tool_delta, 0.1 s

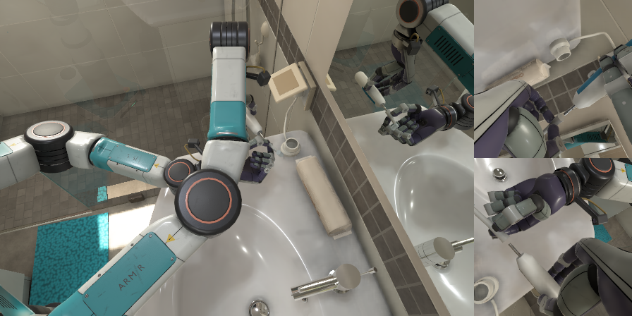R 18 603 447, 50 83 23, -66 54 -52, 24, tips 15 27 122, 21 66 123, 4 66 123, -13 63 120, -28 63 108. L 75 568 353, 73 -59 35, -64 -77 5, 0, tips 17 -38 104, 19 -56 103, 7 -33 70, -8 -29 64, -17 -31 57. Camera 1633, -1 88 48, 100 1 0

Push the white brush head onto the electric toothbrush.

R499499498500500500485t501512497i500493498m500496499r500498499l500500500 L501501500499500500500t501494497i501505497m500500500r500500498l501500501
